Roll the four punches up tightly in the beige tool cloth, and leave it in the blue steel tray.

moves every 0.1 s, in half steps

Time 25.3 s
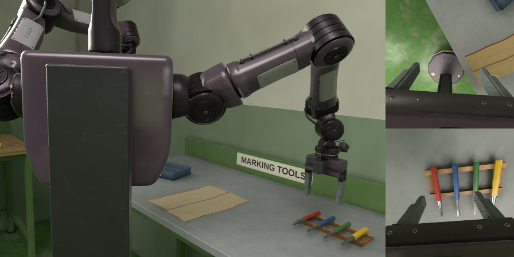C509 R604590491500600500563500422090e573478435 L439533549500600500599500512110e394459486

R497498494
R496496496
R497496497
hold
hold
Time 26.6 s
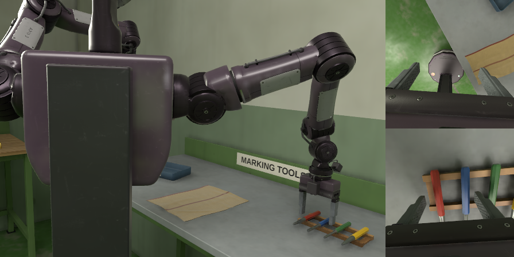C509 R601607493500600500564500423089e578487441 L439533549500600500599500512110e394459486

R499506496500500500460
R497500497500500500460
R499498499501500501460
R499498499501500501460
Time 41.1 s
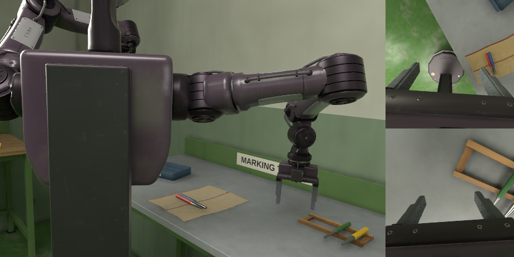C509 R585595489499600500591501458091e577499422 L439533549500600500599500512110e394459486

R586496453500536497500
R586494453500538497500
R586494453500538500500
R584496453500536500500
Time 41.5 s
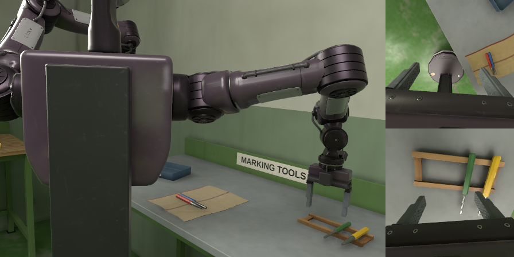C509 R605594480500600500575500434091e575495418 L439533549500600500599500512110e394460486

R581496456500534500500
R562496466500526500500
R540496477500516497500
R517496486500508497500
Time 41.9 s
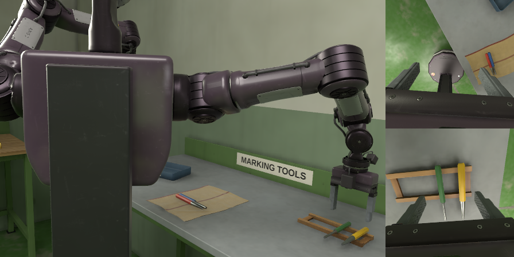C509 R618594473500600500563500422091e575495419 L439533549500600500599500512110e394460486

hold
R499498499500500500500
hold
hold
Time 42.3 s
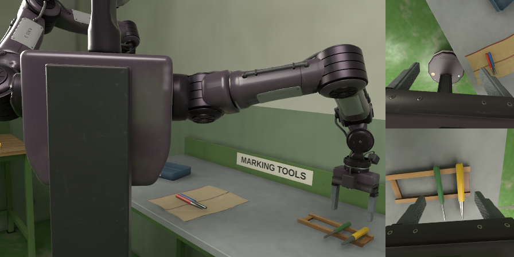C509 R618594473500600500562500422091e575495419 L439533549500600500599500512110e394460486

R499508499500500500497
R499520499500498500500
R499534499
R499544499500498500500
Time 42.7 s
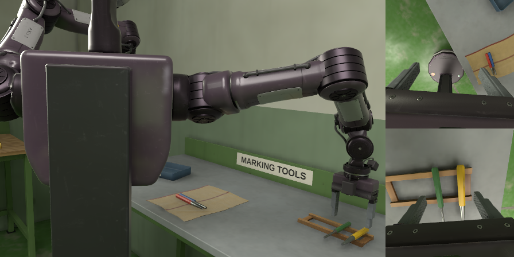C509 R618600473500600500563500422088e576496421 L439533549500600500599500512110e394460486

R499544499
R499536499501500499460
R499524499501500499460
R499512499500500500460
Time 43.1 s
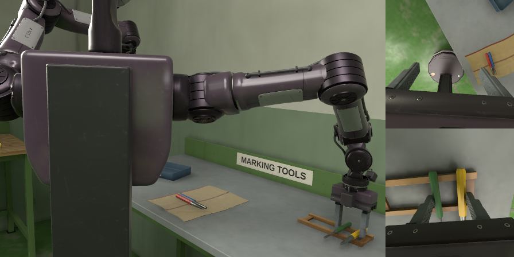C509 R618607473500600500564500423053e577498423 L439533549500600500599500512110e394460486

R497504497500500500460
R497500497501500499460
R499498499501500499469
R499498499500500500500
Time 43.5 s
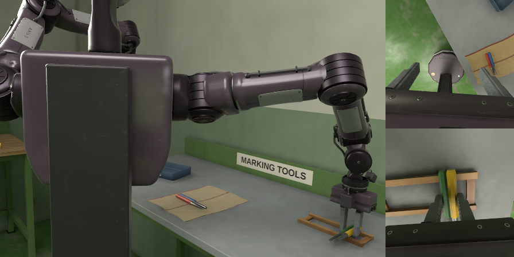C509 R618608473500600500563500423027e577499423 L439533549500600500599500512110e394460486

hold
hold
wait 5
R496486499e500504497
R492474500e497500492
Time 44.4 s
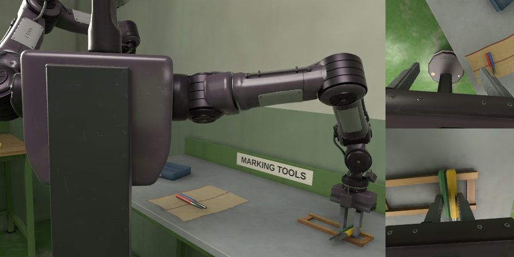C509 R618607473500600500564500423027e577499423 L439533549500600500599500512110e394460486

R475460508500498500500e494490489
R455450520500494500500e493490484
R436458530500486500500
R424476534500478500500
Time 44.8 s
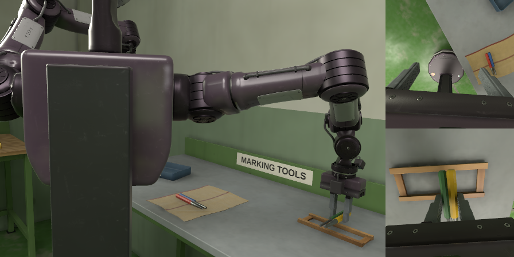C509 R609599478500600500568500426027e576497419 L439533549500600500599500512110e394459486

R419490538500470500500
R418496539500466500500
R418496539500466500500
R416496538501466501500
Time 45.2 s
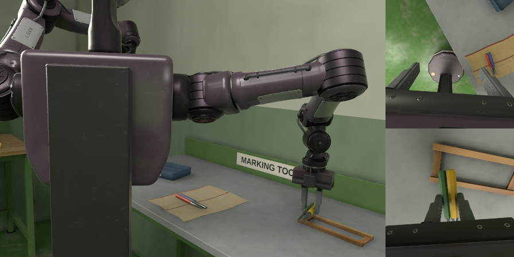C509 R591598487501600500584499445027e576497421 L439533549500600500599500512110e394460486

R415496537500466503500
R416496538500466500500
R418498539500464500500e515522544
R418498539500464500500e515526550
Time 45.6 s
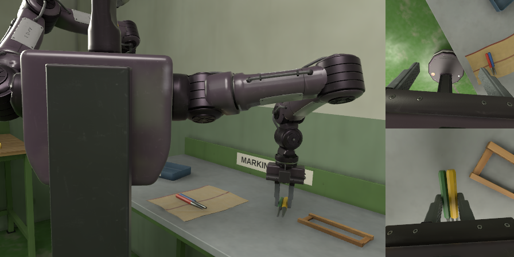C509 R573598496500600500595500470027e579499428 L439533549500600500599500512110e394460486

R418496539500466500500e514526557
R416496538500466500500
R416496538500466500500
R416496538500466500500
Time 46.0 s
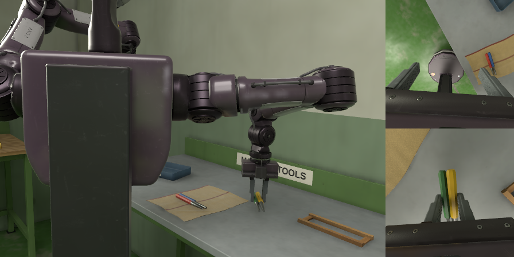C509 R555598506500600500600500496027e582505441 L439533549500600500599500512110e394460486

R416496538500466500500
R416496538500466500500
R416498538500464500500
R419498538501466501500
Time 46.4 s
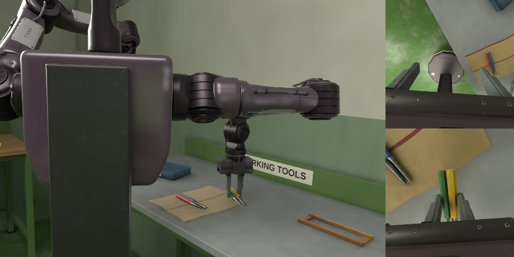C509 R536598515500600500597500523027e581513460 L439533549500600500599500512110e394459486

R425496535501470501500e477518582 Le504502501
R432496531500472500500e474502579
R432494534501470499500e469498579
R424498534500468500500e460492585
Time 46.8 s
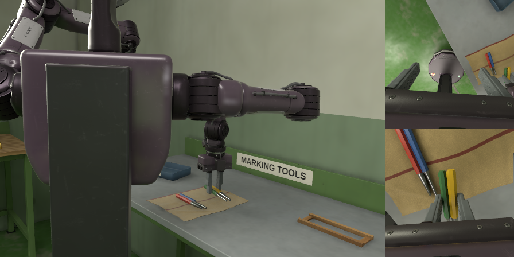C509 R521598523500600500589500545027e575515477 L439533549500600500599500512110e394459486

R419500535500470500500e452480588
R419506538500476500500e443470585 Le507506504
R431514532500482500500e445468572
R450514521e456482549
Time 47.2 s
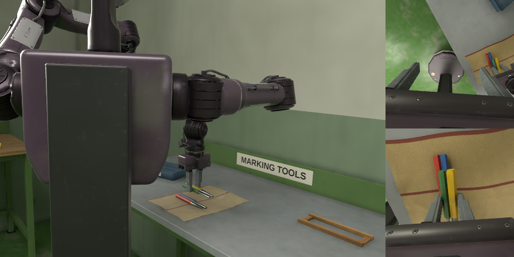C509 R504600532500600500579500561027e563510495 L439533549500600500599500512110e394459486

R470510510e476496527
hold
R496498499
hold
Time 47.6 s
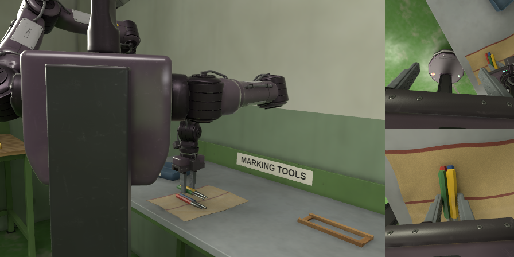C509 R500602533500600500579500562027e560509498 L439533549500600500599500512110e394459486

hold
hold
hold
R500496497
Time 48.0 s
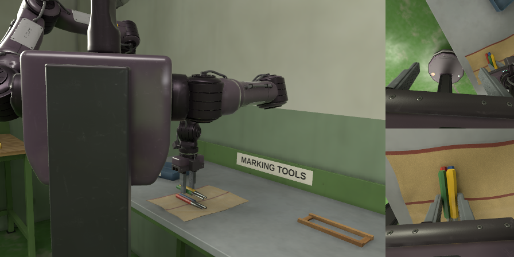C509 R500602533500600500579500562027e560509499 L439533549500600500599500512110e394460486

hold
hold
hold
hold
R497502497
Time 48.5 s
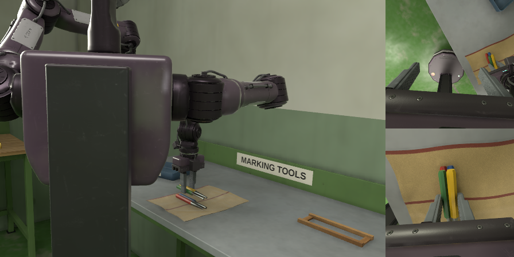C509 R500602533500600500579500562027e560509498 L439533549500600500599500512110e394460486

R499510496
R499516496
R500518497
R499514499
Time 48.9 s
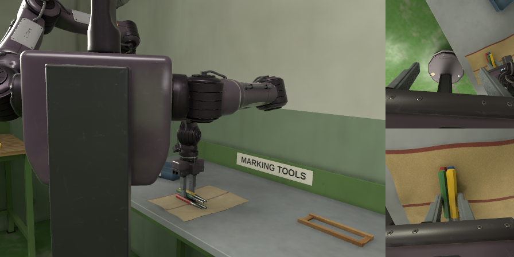C509 R500606533500600500579500562027e560511499 L439533549500600500599500512110e394460486

R497506497500500500511
R499500496
hold
hold
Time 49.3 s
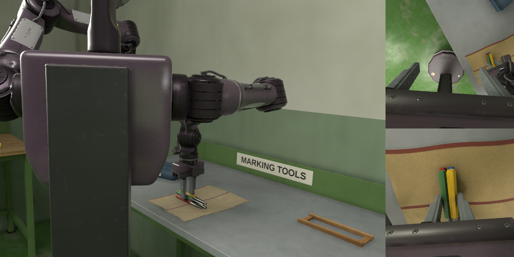C509 R500607533500600500579500562027e560511499 L439533549500600500599500512110e394460486

hold
hold
hold
hold
R499490499
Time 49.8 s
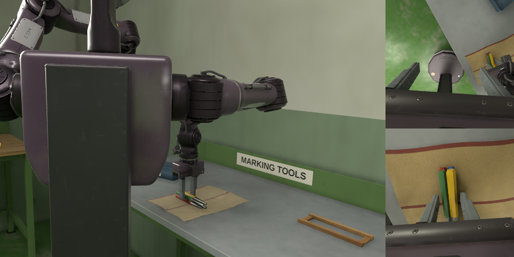C509 R500607533500600500579500562038e560511499 L439533549500600500599500512110e394460486

R497480494501500499494
R492470477e503484497
R482468459e501470499
R468480442e493478507
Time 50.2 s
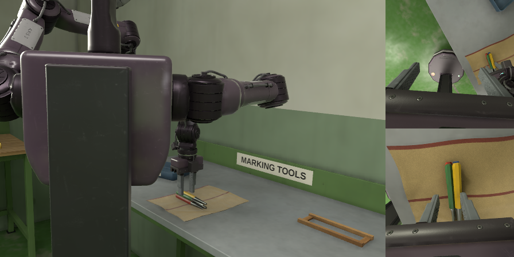C509 R498601529500600501579500562037e560507498 L439533549500600500599500512110e394460486

R452498432
R439514433
R435522443
R448520459
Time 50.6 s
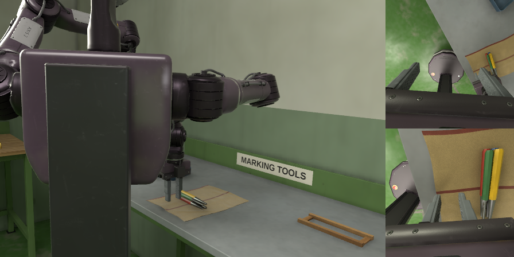C509 R486604515501600500579499562032e553509505 L439533549500600500599500512110e394459486

R468514473
R484506484
hold
hold
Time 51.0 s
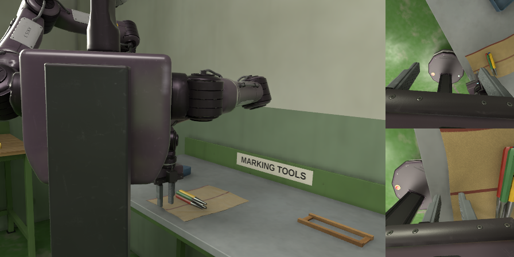C509 R482606512500600500579500562032e550510507 L439533549500600500599500512110e394459486

hold
hold
hold
R499506499
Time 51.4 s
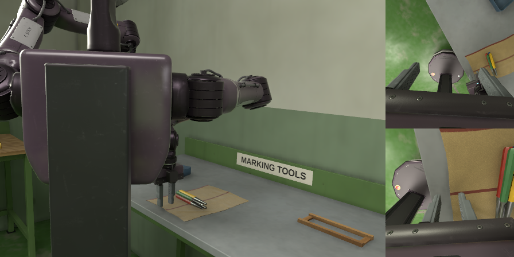C509 R482606512500600500579500562032e550510507 L439533549500600500599500512110e394459486

R499514499
R499520499
R499522499e494506506
R499516499
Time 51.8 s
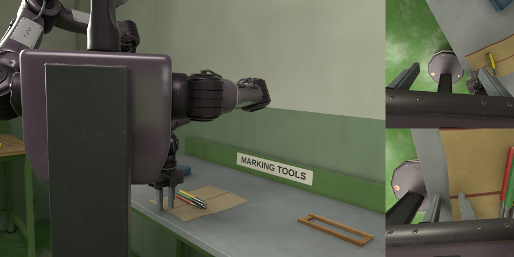C509 R482610512500600500579500562032e549512508 L439533549500600500599500512110e394459486

R500506500501500501468
R506502503
R513502507500500500500
R514502509
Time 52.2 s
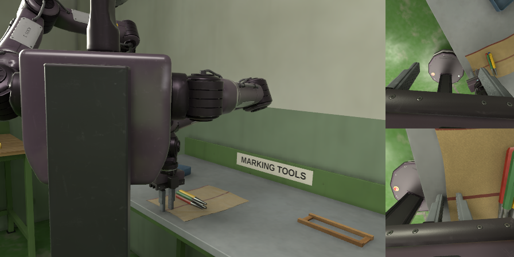C509 R483611513500600501578500562016e550512507 L439533549500600500599500512110e394459486

R510502507
R506504503
hold
hold
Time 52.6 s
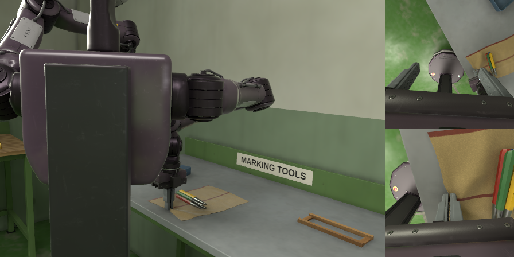C509 R485610515500600501578500562002e552512506 L439533549500600500599500512110e394459486

hold
R507490501
R514474506
R520456511497500503500
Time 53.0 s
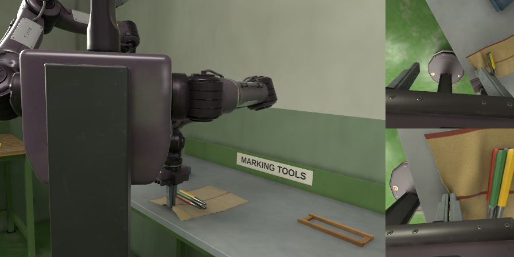C509 R486608515500600500578500562002e553511505 L439533549500600500599500512110e394459486

R528442520494500506500
R535446527491500511500
R541456533487500516500
R547472538483500520500
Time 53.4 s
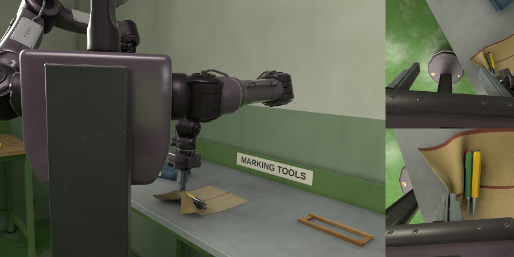C509 R494597522491599494578511562002e563507495 L439533549500600500599500512110e394459486

R549486538480500523500
R548502537482500524500
R542514534483500523500e501506496
R532526527484500518500e494508511
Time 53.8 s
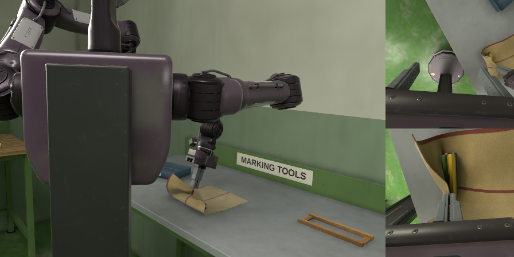C509 R505597530473594479574534559002e568508489 L439533549500600500599500512110e394459486

R525530520489500514500e487512516
R516528510494500508500e490510513
R507520504499500501514
R503508500500500500500
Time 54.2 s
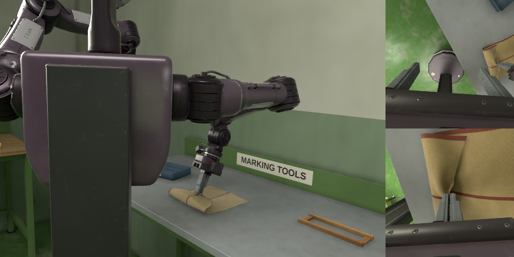C509 R510603534467591474571542556002e566510492 L439533549500600500599500512110e394460486

hold
hold
hold
hold
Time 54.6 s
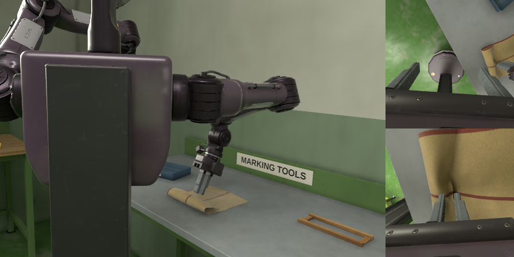C509 R510603534467591474571542556016e566510491 L439533549500600500599500512110e394460486

hold
hold
hold
hold
R500490500
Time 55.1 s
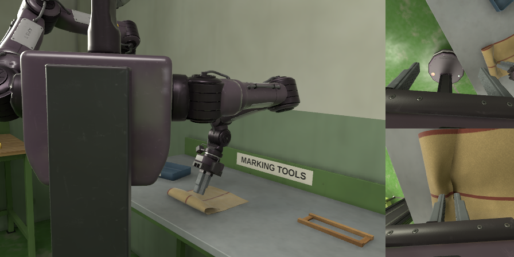C509 R510603534467591474571542556016e566510491 L439533549500600500599500512110e394460486

R504482501
R511470509503500497500
R520464514503500494516
R532474524509500489500
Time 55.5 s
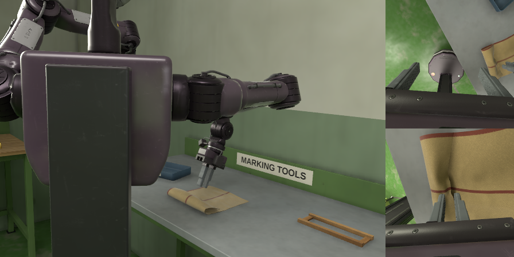C509 R513598536468592475572540557016e567508491 L439533549500600500599500512110e394460486

R544486535514500483500
R552496541517500477500
R555500544518500476500
R558508544518500476500e494490508
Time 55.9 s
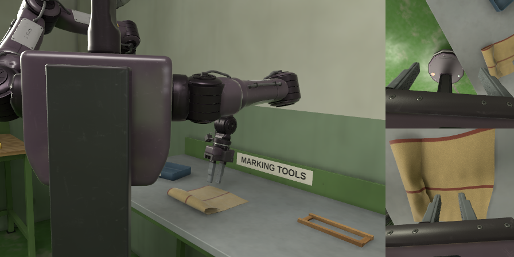C509 R526597547485598488577519561032e567507491 L439533549500600500599500512110e394460486

R558514544517500477500e493494510
R555528544516500482500e489502514
R552536541513500484500e486508517
R540530531509500489500
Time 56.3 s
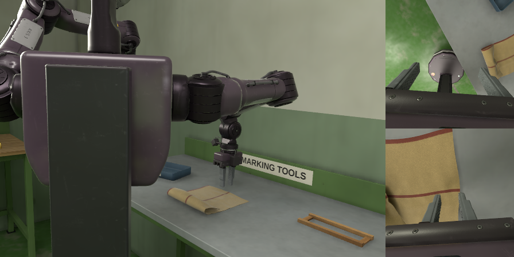C509 R537603555497600498578504562032e565506493 L439533549500600500599500512110e394460486

R525520520506500494500
R511508506
R501502499501500499500
hold
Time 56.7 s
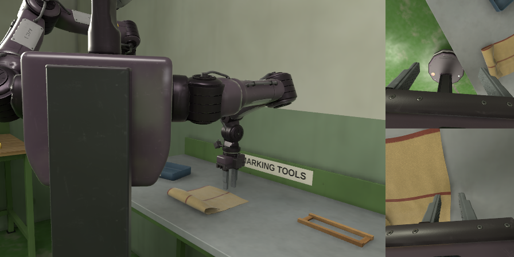C509 R541606558500600500578500562032e564507494 L439533549500600500599500512110e394460486

hold
R500504497
R501512499
R501520499
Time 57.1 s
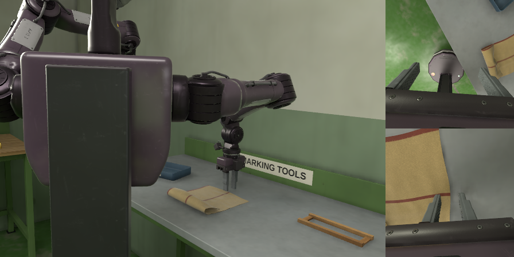C509 R541608559500600500578500562032e564508494 L439533549500600500599500512110e394460486

R500520500
R499514499
R497508497500500500468
R492502491
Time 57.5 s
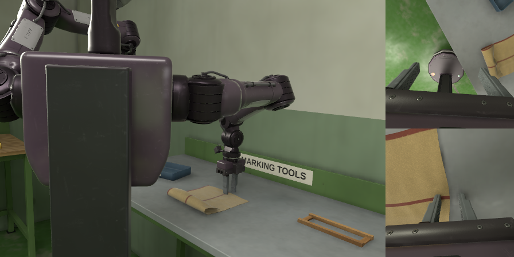C509 R541611559500600500578500562032e563509495 L439533549500600500599500512110e394460486

R486502486
R484502484
R487502487
hold
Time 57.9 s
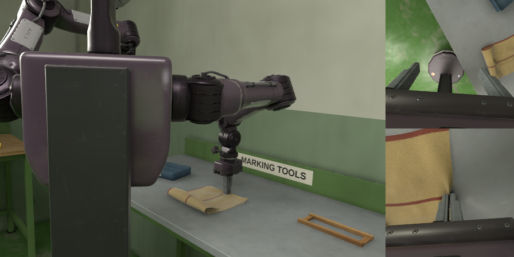C509 R538611556500600500578500562002e564509494 L439533549500600500599500512110e394460486

hold
hold
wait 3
R489482489
R480460480
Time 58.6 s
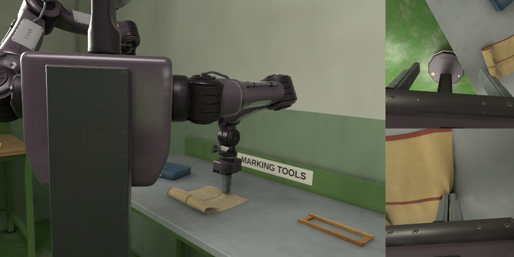C509 R537608555500600500578500562002e565509494 L439533549500600500599500512110e394460486

R466434472
R455418460e509470486
R448414456e506468489
R441422452501500499500e499462493
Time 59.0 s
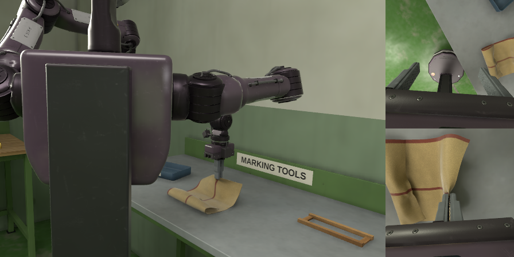C509 R527591547500600501578499562002e568503489 L439533549500600500599500512110e394459486

R434440448501500496500e492456500
R428456442504500493500e486462508
R424468438506500492500e477460517
R421478435507500490500e466458528
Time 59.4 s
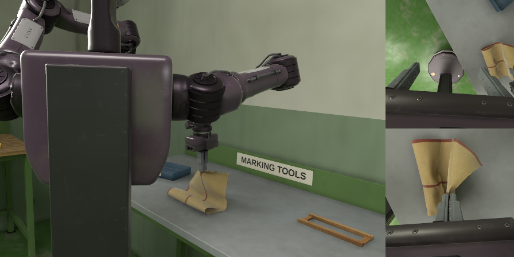C509 R511582535506600505578492562002e565494490 L439533549500600500599500512110e394460486

R420490433509500489500e449452540
R420502436510500487500e431456552
R422516439510500487500e415458559
R429528443509500489500e402468561
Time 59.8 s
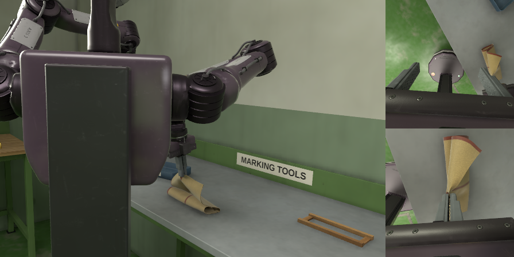C509 R494584521516598513577480561002e550484501 L439533549500600500599500512110e394460486

R441540452507500493500e405492555
R453552459506500494500
R465558470504500496500
R473558479
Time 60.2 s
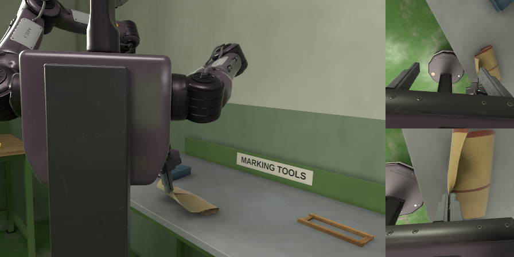C509 R484596514520597516576474560002e530486512 L439533549500600500599500512110e394460486

R482552484
R489544489
R494532492
R497520494500500500514
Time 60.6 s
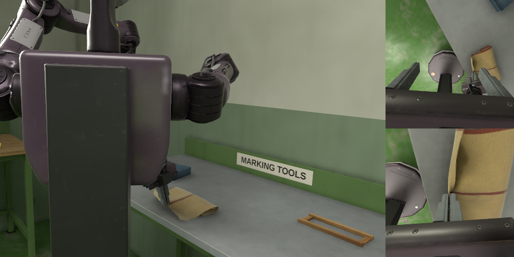C509 R482605512520597516576474560002e524494516 L439533549500600500599500512110e394459486

R497508497
hold
hold
hold
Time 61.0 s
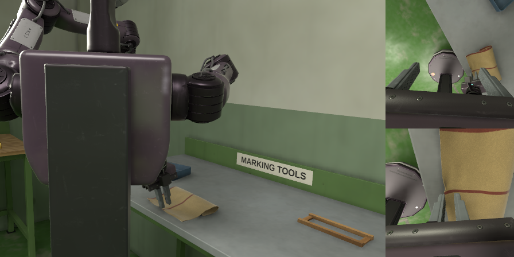C509 R482606512520597516576474560016e524495517 L439533549500600500599500512110e394459486

hold
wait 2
R497488497
R497476497500500500540
R506466506499500501540
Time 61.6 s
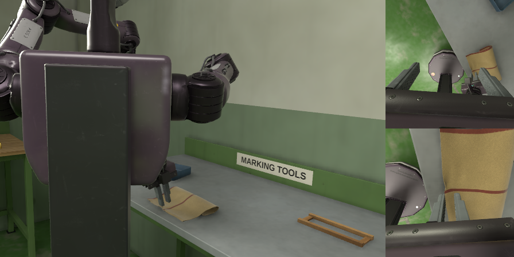C509 R482604512520597516576475560016e524493516 L439533549500600500599500512110e394459486

R518462518494500506540
R537470537490500513540
R556482554487500516540
R565490562484500518540
